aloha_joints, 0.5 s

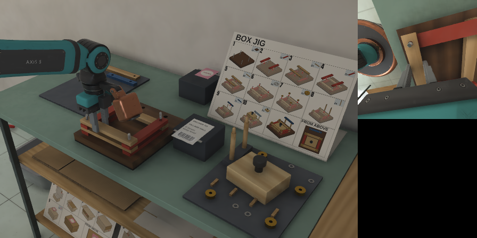R joints 11 -13 121 0 72 88, 503 -85 79, 0 0 -100, 99 -16 0, 29. Base. Camera -252 -759 730, 74 40 -54, 47 -88 -1
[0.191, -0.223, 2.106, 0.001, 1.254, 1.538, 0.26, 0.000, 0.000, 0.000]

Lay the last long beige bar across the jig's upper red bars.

[0.191, -0.227, 2.086, 0.001, 1.280, 1.538, 0.38, 0.000, 0.000, 0.000]
